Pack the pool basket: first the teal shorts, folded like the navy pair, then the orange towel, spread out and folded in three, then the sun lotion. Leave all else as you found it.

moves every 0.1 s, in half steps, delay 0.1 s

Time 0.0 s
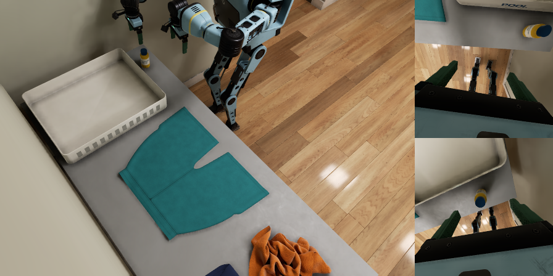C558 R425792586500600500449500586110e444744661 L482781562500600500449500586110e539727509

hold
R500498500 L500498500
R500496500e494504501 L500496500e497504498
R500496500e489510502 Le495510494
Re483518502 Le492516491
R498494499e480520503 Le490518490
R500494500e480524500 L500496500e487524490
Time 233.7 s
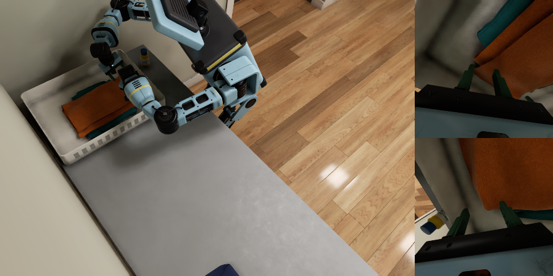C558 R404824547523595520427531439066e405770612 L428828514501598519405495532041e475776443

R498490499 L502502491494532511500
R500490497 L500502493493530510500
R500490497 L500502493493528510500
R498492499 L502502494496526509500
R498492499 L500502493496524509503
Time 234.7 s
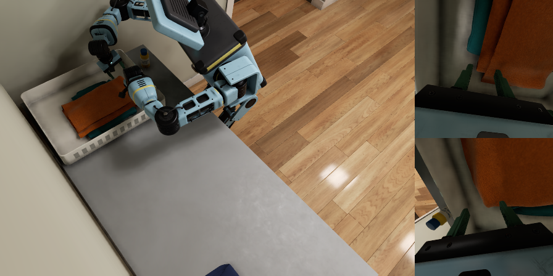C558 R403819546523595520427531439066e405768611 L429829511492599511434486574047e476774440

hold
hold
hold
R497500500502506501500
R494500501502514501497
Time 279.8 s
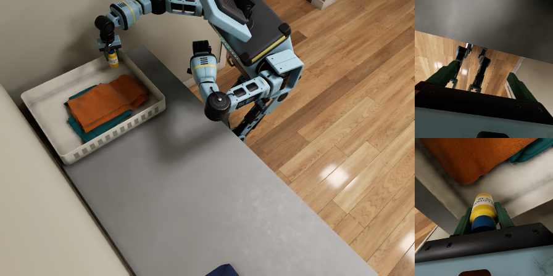C558 R393817567500600500406500466047e452760617 L513806529506600506435500576110e527760450

R498544499e500514497
R500532500e500512500
R500526500
R500520500
R500516500
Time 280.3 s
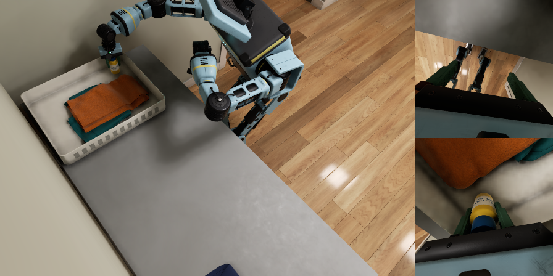C558 R393828567500600500406500466047e452765616 L513806529506600506435500576110e526760450

R500512500
R500510500
hold
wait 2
R501500498
R500502500500500500510
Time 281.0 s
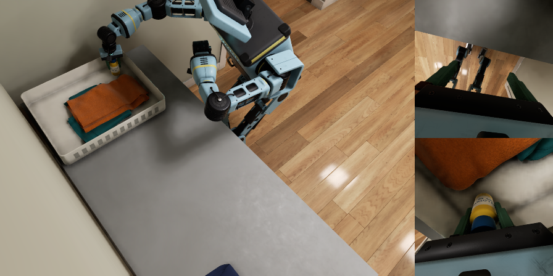C558 R393831567500600500406500466047e452766616 L513806529506600506435500576110e526760450

hold
R502502501
hold
R500502500500500500512
hold
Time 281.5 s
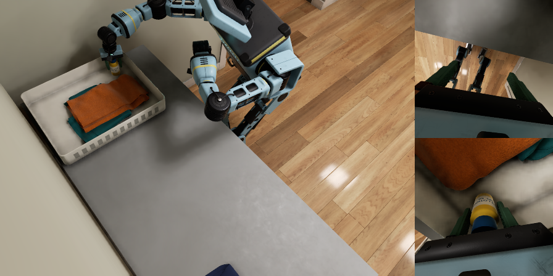C558 R393831567500600500406500466063e452767616 L513806529506600506435500576110e526760450

R500500500500500500506
R500496500
R500492500
R500482500
R500468500
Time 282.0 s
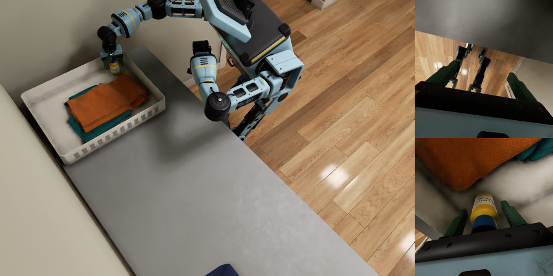C558 R393830567500600500406500466075e452766616 L513806529506600506435500576110e526760450

R500458500
R500454500500500500503
R502450501
R504444501500500500505
R509440502e503466510
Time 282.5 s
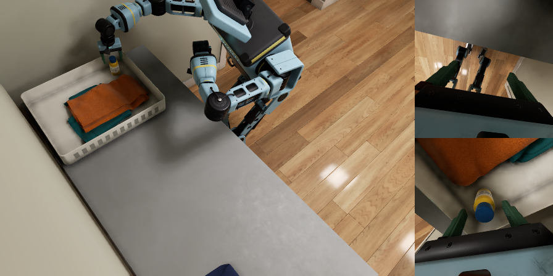C558 R393818567500600500406500466083e452762617 L513806529506600506435500576110e526760450

R516438502500500500505
R525448507501502498500
R532462507501504498506
R548474506502506501500
R562478507502508501506
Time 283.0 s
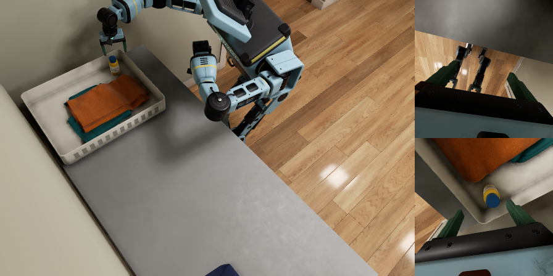C558 R400804568500600501405500468094e453755622 L513806529506600506435500576110e526760450

R572482507503510500500
R581484506503510500505e513490545
R581490506503510500500e515490544
R578496506503510500500e512494534
R574498506503510500500
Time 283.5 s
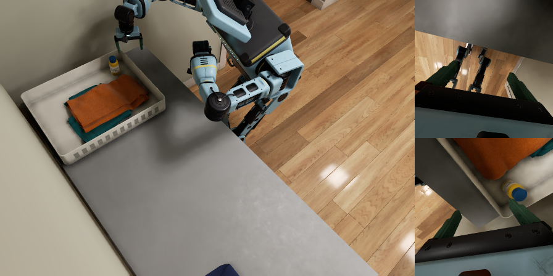C558 R420800570498600503403499476105e457752636 L513806529506600506435500576110e526760450

R569500505501508498500
R565502504502508497500
R562500504504508498504
R560500503503508500500
R558500503503508500500
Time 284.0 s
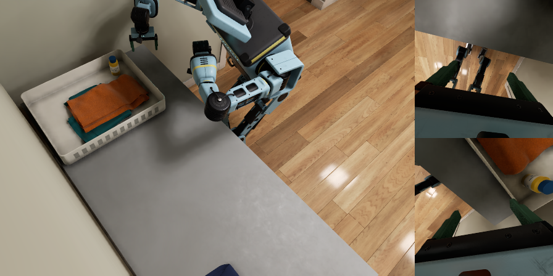C558 R439800572499600506401500484109e459752642 L513806529506600506435500576110e526760450

R552500504503506500500e505494506
R546500502503506500500e504492505
R542500501503506500500e502496504
R536500502501504498500e504494505
R522502501e502498504
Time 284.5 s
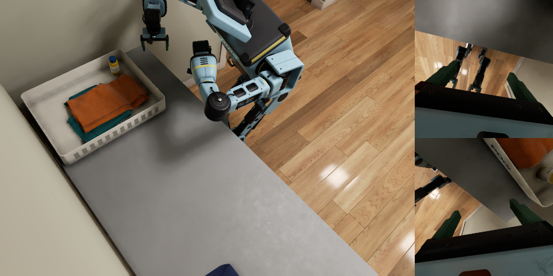C558 R452800572499600509400500490109e460751644 L513806529506600506435500576110e526760450

R507500500
hold
hold
hold
hold
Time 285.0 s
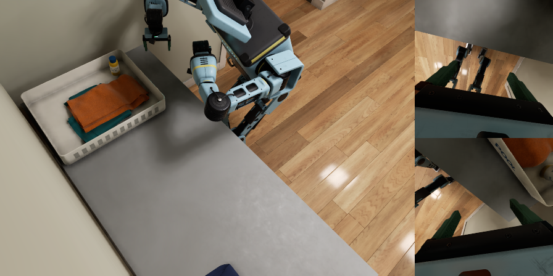C558 R454800573499600508400500491109e461751645 L513806529506600506435500576110e526760450

hold
hold
hold
hold
hold
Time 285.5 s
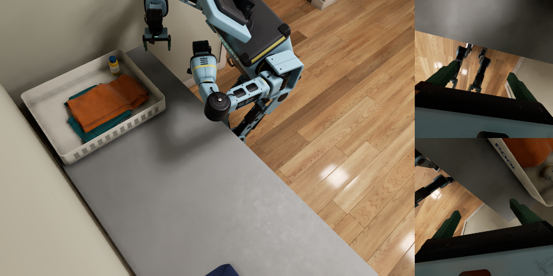C558 R454800573499600508400500491109e461751645 L513806529506600506435500576110e526760450

done
